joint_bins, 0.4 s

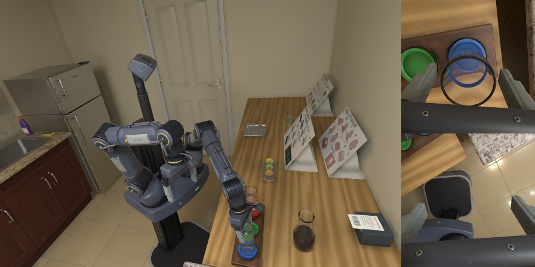R joints -12 13 3 70 -20 101 12, 437 -237 434, 0 0 -100, 0 -100 0, 110. L joints -39 66 -17 56 -10 62 45, 589 -84 151, 18 3 -98, 17 -99 0, 80. Torso joints 570. Base. Camera 952 -629 991, -62 62 -48, 75 64 -13

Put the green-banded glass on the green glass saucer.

128 128 128 128 128 128 128 255 126 121 128 122 128 141 127 186 128 128 128 128
